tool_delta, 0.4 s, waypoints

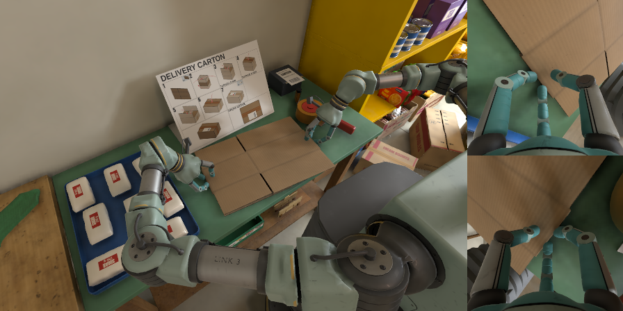R 287 712 658, -44 87 -20, 79 49 36, 26, tips 0 -19 146, 16 15 147, -16 15 147. L -105 711 476, 48 85 23, 77 -53 36, 26, tips 0 19 147, 15 -15 146, -16 -16 146. Base. Camera 733, -1 78 63, 100 2 0

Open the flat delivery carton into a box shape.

R500494506501500499485t500500500i500492500m500492500 L499504507476499500485t500501500i501507501m500507501 B500500500
